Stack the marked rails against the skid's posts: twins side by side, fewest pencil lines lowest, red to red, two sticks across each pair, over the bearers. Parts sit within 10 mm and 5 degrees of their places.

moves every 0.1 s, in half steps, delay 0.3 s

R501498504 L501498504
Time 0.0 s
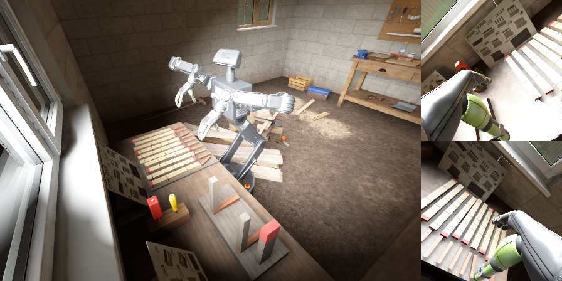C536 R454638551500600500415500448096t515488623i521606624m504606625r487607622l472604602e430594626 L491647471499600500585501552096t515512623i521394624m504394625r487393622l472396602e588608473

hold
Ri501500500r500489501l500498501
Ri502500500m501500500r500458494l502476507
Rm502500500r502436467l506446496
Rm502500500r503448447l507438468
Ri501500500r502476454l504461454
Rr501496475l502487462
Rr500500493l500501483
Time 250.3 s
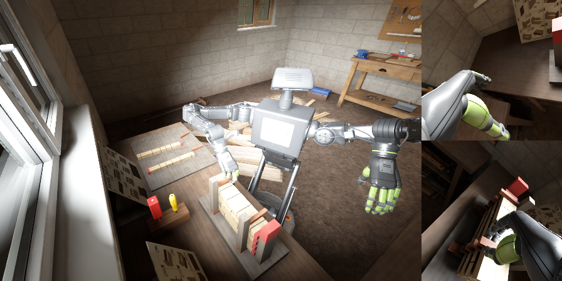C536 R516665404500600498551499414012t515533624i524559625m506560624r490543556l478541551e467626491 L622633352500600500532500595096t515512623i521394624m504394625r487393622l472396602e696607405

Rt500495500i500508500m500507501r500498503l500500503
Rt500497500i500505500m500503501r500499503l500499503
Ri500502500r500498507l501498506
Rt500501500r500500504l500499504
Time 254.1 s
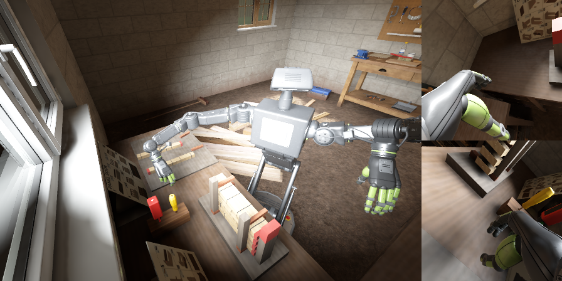C536 R433703436500600498567498426043t515518625i524576626m506576625r490540566l479539559e465646505 L622633352500600500532500595096t515512623i521394624m504394625r487393622l472396602e696608405

hold
hold
R502498499
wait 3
B499497497
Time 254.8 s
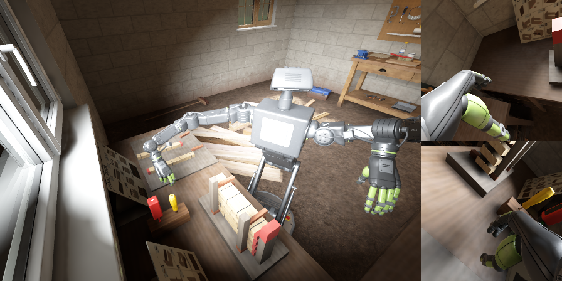C536 R433703436500600498567499426043t515518625i524576626m506576625r490540566l479539559e465646505 L622633352500600500532500595096t515512623i521394624m504394625r487393622l472396602e696608405

B496488490
B491474480
B486462470
B483452462
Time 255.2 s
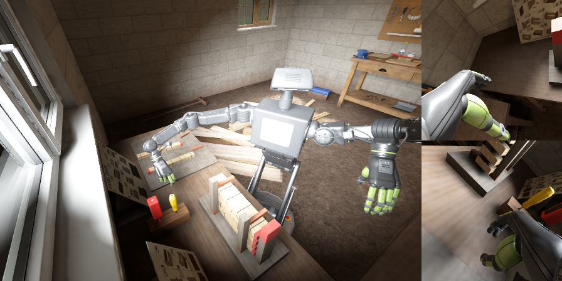C536 R432702438500600499566499425043t515518625i524576626m506576625r490540566l479539559e464646508 L620633352499600500533500594096t515512623i521394624m504394625r487393622l472396602e694608406

B481446457
B480444455
B480446457
B482452461
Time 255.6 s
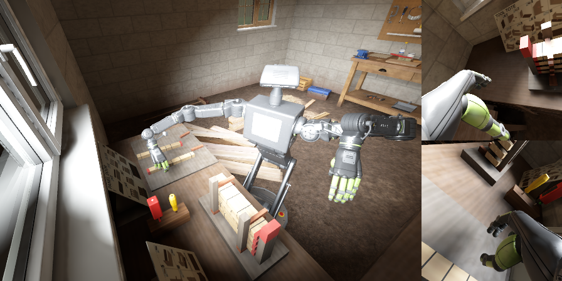C536 R415703474500600498558499418043t515518625i524576626m506576625r490540566l479539559e455646539 L592632369500600500543500590096t515512623i521394624m504394625r487393622l472396602e673607412

B485461468
B489471476
B494483486
hold
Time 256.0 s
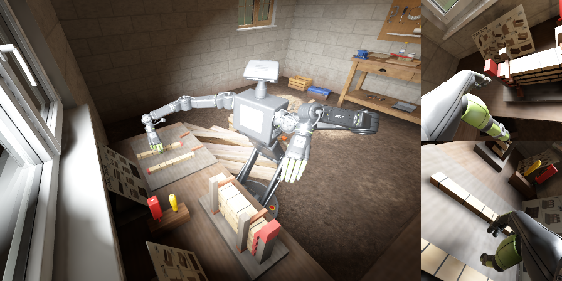C536 R402703511500600498548498413043t515518625i524576626m506576625r490540566l479539559e450646567 L567632387500600500553500585096t515512623i521394624m504394625r487393622l472396602e655608420

hold
hold
hold
hold
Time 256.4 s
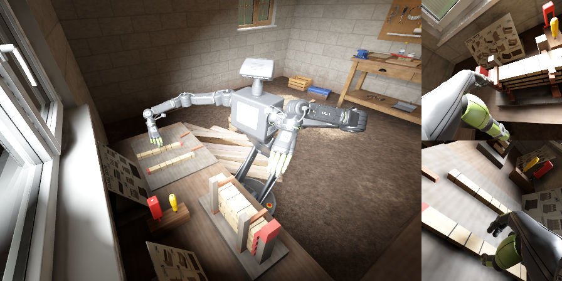C536 R400703522500600498545498411043t515518625i524576626m506576625r490540566l479539559e449646581 L560632393500600500556500583096t515512623i521394624m504394625r487393622l472396602e646608424

hold
hold
hold
hold
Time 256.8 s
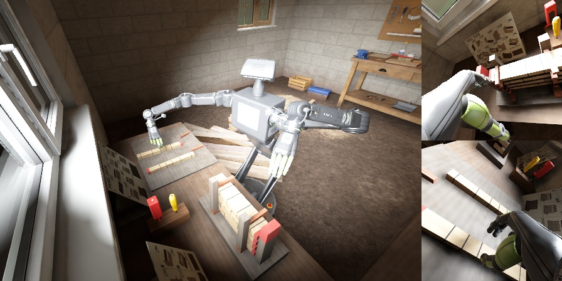C536 R400703522500600498545499411043t515518625i524576626m506576625r490540566l479539559e449646580 L561633392500600500556500583096t515512623i521394624m504394625r487393622l472396602e647608424

hold
R501510504
R499524509
R498528507
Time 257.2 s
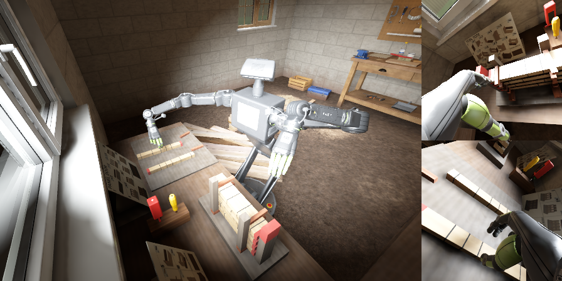C536 R400703522500600498545499411043t515518625i524576626m506576625r490540566l479539559e449646580 L560633392500600500556500583096t515512623i521394624m504394625r487393622l472396602e646607424

R501526504
R503524501
R501520502
R502516499
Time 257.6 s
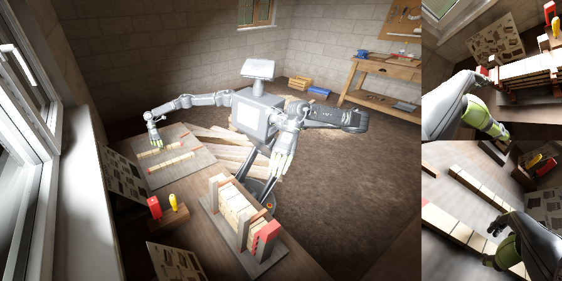C536 R400708523500600498545498411043t515518625i524576626m506576625r490540566l479539559e449648580 L560633392500600500556500583096t515512623i521394624m504394625r487393622l472396602e646608424

R502514499
hold
R501500502
hold
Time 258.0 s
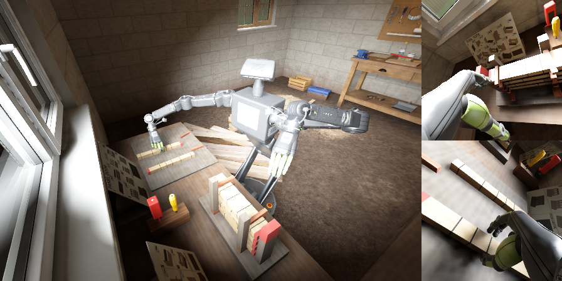C536 R400713523500600498545499411043t515518625i524576626m506576625r490540566l479539559e449650579 L561633392500600500556500583096t515512623i521394624m504394625r487393622l472396602e646608424

R503498501
Rt500508500i500493500m500494500
Rt500513500i500487500m500488500
Rm500488500
R503500501t501509498i499498499m500499499r500500499
R501500502t503525491i498492496m499493495r500500497l500500498
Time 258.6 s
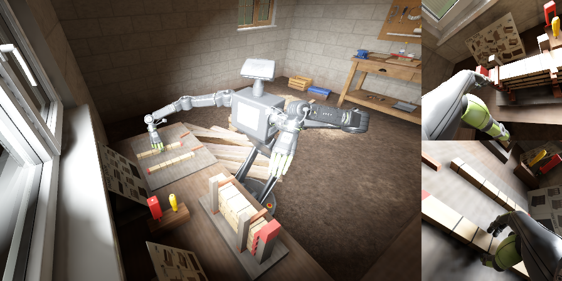C536 R400713523500600498545499411037t515521625i524573626m506573625r490540566l479539559e449651578 L561633392500600500556500583096t515512623i521394624m504394625r487393622l472396602e646608424

R501500502t505538484i497486494m499487493
Rt505537484i498482494m499484493r500500497l501500497
Ri498480494m499482493r500500497
R502492499l501501498
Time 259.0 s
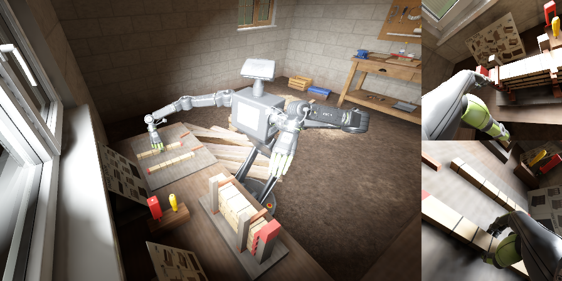C536 R400713523499600498545499411031t515524625i524571626m507571625r490540565l479540559e449651578 L561633392500600500556500583096t515512623i521394624m504394625r487393622l472396602e646608424

R502466499t504536484r500500497l500500498
R502436499l500500498
R509422496500504500500r500501497l500500498
R521422488500508500500e503464531
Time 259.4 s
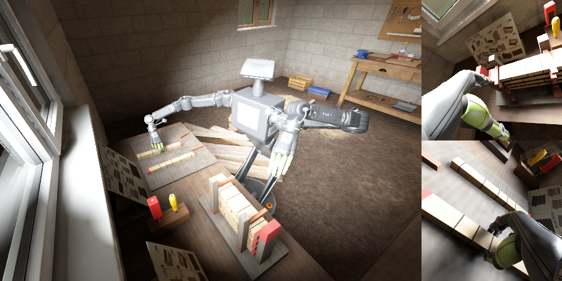C536 R400713523500600498545499411030t515526624i524571625m506571625r490540562l479540556e449651578 L560633392500600500556500583096t515512623i521394624m504394625r487393622l472396602e646608424

R544436468500518500500r500501498l500501498
R564450450500528500500
R583456436500534500500r500501498
R591454429499538498500
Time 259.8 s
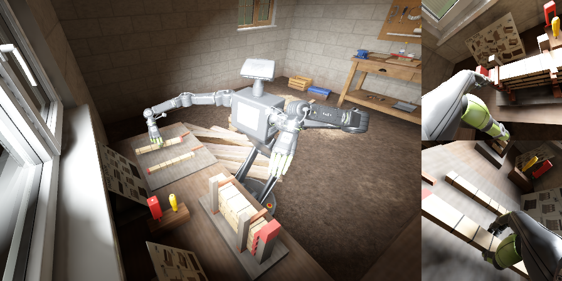C536 R402699521500600498543499410030t515527624i524571625m506571625r490541559l479540553e449645583 L560633392500600500556500583096t515512623i521394624m504394625r487393622l472396602e646608424

R596454427499540498500r500501499l500501499
R594456428499540498500e500476506
R596454427499540498500r500501499
R596454427499540498500
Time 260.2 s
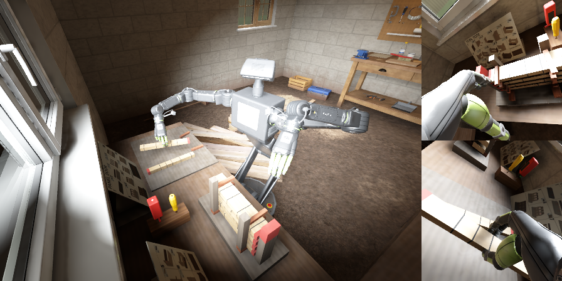C536 R418689509499600499520499402030t515527624i524571625m506571625r490541557l478541552e453641593 L561633392500600500556500583096t515512623i521394624m504394625r487393622l472396602e646608424

R594454428497540499500
R596454427497542499500
R594454428499542498500e478466419
R593454428499540498500e481460398
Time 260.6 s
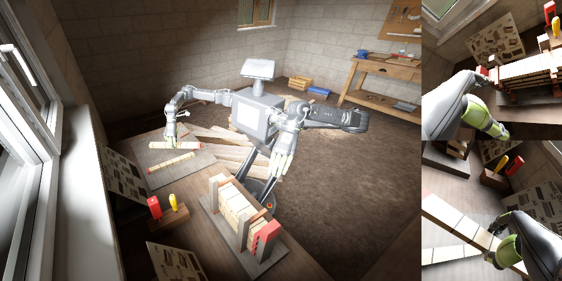C536 R438680493499600499491499400030t515527624i524571625m506571625r490542556l478542551e452636592 L561633392500600500556500583096t515512623i521394624m504394625r487393622l472396602e646607424

R593454428499540498500e487458383
R593454428499542498500e499452368
R593454430500542500500e514446358
R593454430500540500500e533442355
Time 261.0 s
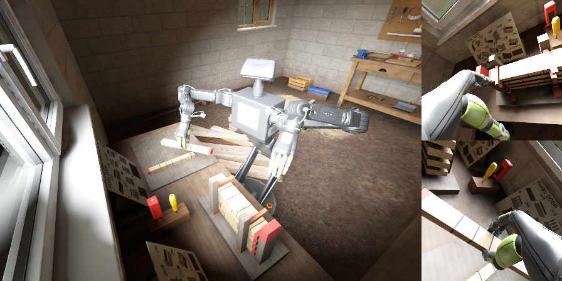C536 R458671477500600499462499408030t515527624i524571625m506571625r490542556l478542551e447629575 L561633392500600500556500583096t515512623i521394624m504394625r487393622l472396602e646607424

R593456430500540500500
R591454431500540500500
R582460439497536499500
R569466450497528499500t503535485r499501500
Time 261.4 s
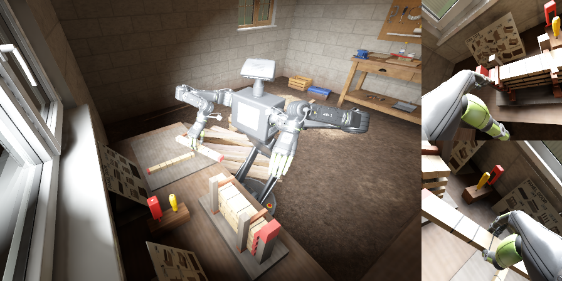C536 R479662462500600499436499423030t515527624i524571625m506571625r490542556l478542551e450618545 L561633392500600500556500583096t515512623i521394624m504394625r487393622l472396602e646607424

R547476467500520500500e552474440
R530484482500514500500e540472465
R512490493e522480485
hold
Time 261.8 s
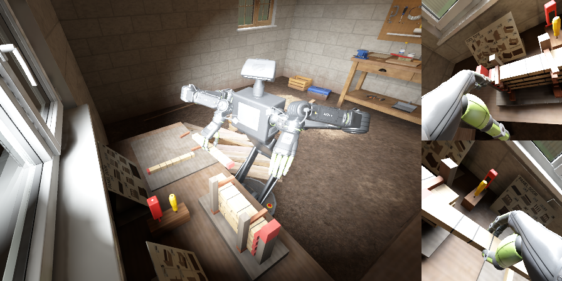C536 R498653447500600499417499444030t514526624i524571625m506571625r490543556l478542551e467608517 L561633391500600500556500583096t515512623i521394624m504394625r487393622l472396602e646607424

hold
hold
hold
hold
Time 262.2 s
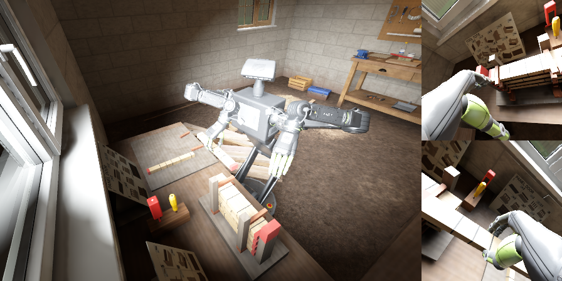C536 R500652445500600499415499448030t514527624i524571625m506571625r489543556l478542551e469606516 L561633392500600500556500583096t515512623i521394624m504394625r487393622l472396602e646607424

R501496504
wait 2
R500496504
B501505500
B503514500
B504524500
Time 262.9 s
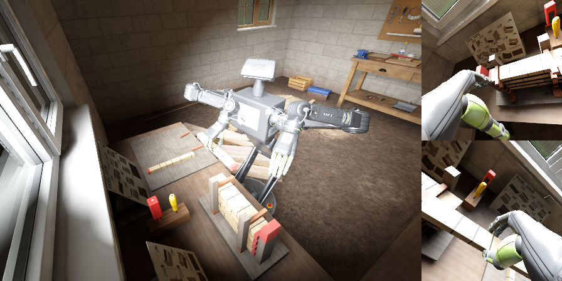C536 R500652445500600499415499448030t514527624i524571625m506571625r489543556l478542551e469606516 L561633392500600500556500583096t515512623i521394624m504394625r487393622l472396602e646607424

B506533501
B507542501
B508547501
B509551500
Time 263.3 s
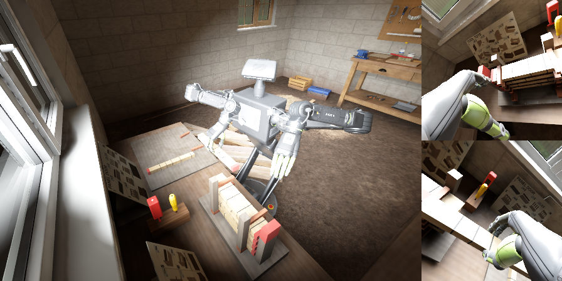C536 R503652440500600499415500448030t514527624i524571625m506571625r489543556l478542551e474606507 L564632386500600500556500583096t515512623i521394624m504394625r487393622l472396602e651607416

B510554500
B510554501
B510554501
B509550501
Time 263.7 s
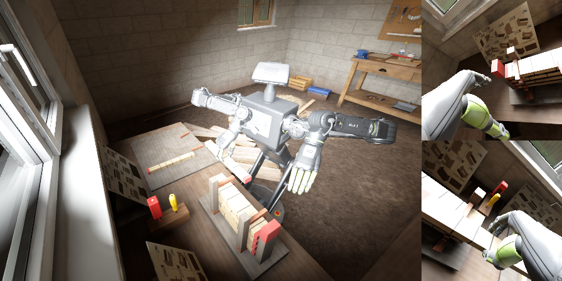C536 R514652423500600499415499447030t514527624i524571625m506571625r489543556l478542551e483606493 L575633370500600500555500583096t515512623i521394624m504394625r487393622l472396602e660607402

B508545501
B507537501
R497496510 B505530500
B503521500
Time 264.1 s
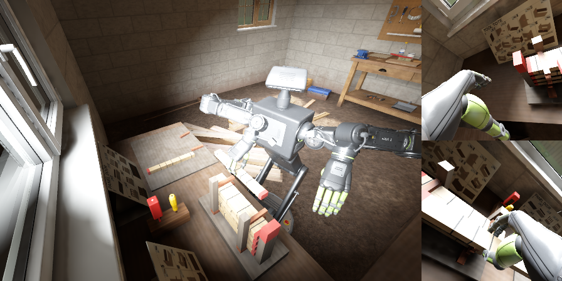C536 R527652402500600499415499447030t514527624i524571625m506571625r489543556l478542551e495606473 L587633349500600500555500583096t515512623i521394624m504394625r487393622l472396602e672607382

B502511500
hold
hold
hold
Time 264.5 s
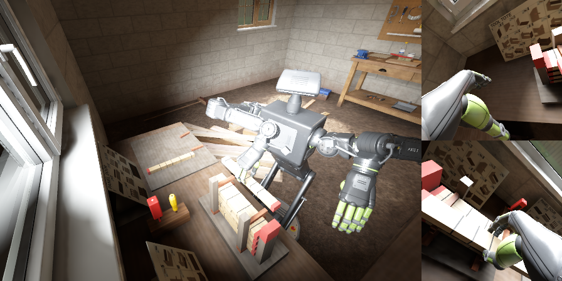C536 R534652390500600499415499447030t514527624i524571625m506571625r489543556l478542551e502606461 L595633337500600500555500583096t515512623i521394624m504394625r487393622l472396602e680607370

hold
hold
hold
hold
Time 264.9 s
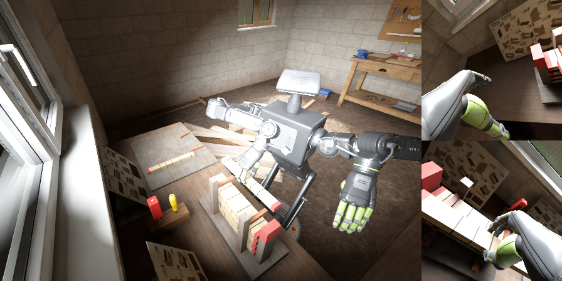C536 R534652391500600499415499447030t514527624i524571625m506571625r489543556l478542551e502606461 L594632338500600500555500583096t515512623i521394624m504394625r487393622l472396602e680607370

hold
L498496507
hold
R492498495 L501498502
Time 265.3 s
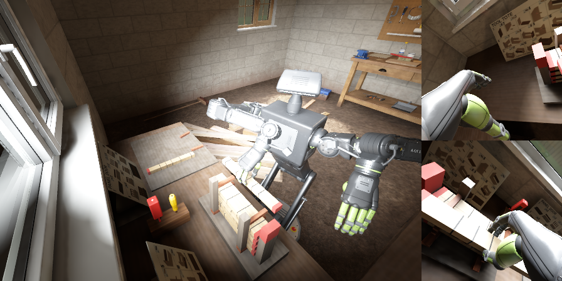C536 R535652390500600499415499447030t514527624i524571625m506571625r489543556l478542551e503606460 L595633337499600500555500583096t515512623i521394624m504394625r487393622l472396602e680607370

R477500479
R462504467500502500500
R451506461
R450508459500502500500t505535485i497479494m500481492
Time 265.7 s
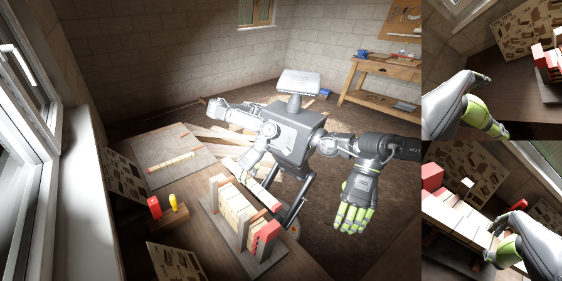C536 R534652390500600499415499447030t514527624i524571625m506571625r489543556l478542551e503606460 L595633337500600500555500583096t515512623i521394624m504394625r487393622l472396602e680607370

R453508462498504501500
R465512470
R478516483
R491518493
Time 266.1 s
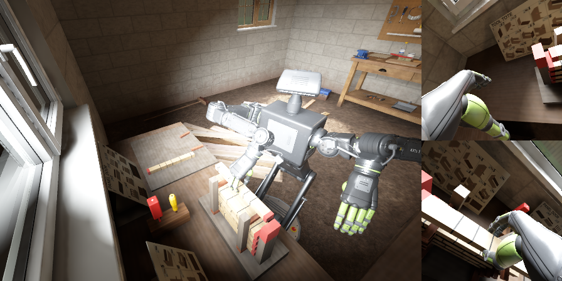C536 R524654381500600500415500448030t514526624i524571625m506571625r489543556l478542551e502609459 L595633337500600500555500583096t515512623i521394624m504394625r487393622l472396602e680607370

R496516500e502504495
R500512504
hold
R501500504
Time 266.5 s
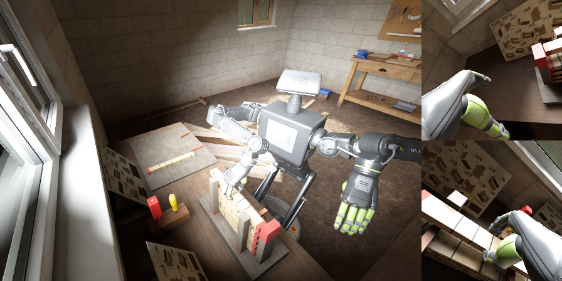C536 R519658375500600499414500449030t514526624i523571625m507571625r489543556l478542551e502613457 L595633337500600500555500583096t515512623i521394624m504394625r487393622l472396602e680607370

hold
hold
Rt502519495i499490498m499490497
Rt500501500i500500501m500499500
Rt500498500i500502500m500502500
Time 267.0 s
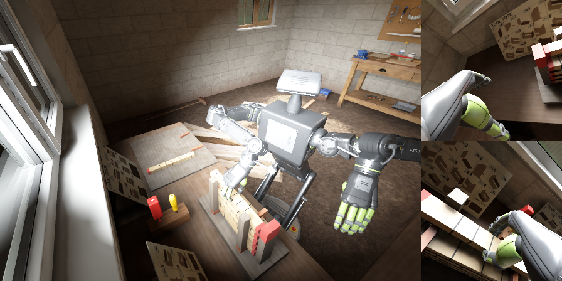C536 R518660375500600498414499449030t514526624i523571625m507571625r489543556l478542551e502613457 L595633337500600500555500583096t515512623i521394624m504394625r487393622l472396602e680607370

R501498504t500496500i500504500m500504500
Rt500492499i500506499m500506500r500499502l500499501
Rt501492500i500506500m500507500r500500504l501497503
Rt501496500i500502500m500502500r500499505l500499504
R499494503i501498500m500498500r501497505l501499503
R499476503r501497504l500501504
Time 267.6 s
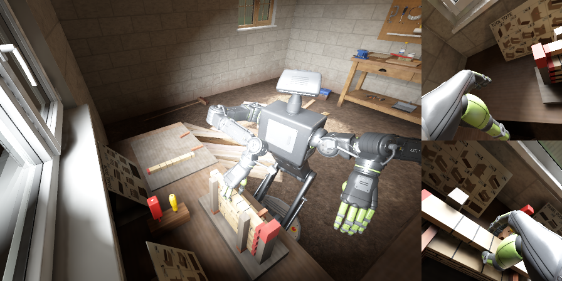C536 R519660375500600499414499449039t514521624i523575625m506575625r490543556l478542551e502613457 L595633337500600500555500583096t515512623i521394624m504394625r487393622l472396602e680607370

R502456506r500499504l501499504
R515454522r500500502l501499504
R531466542r500500502
R541476568500502500500r500500502e492474524
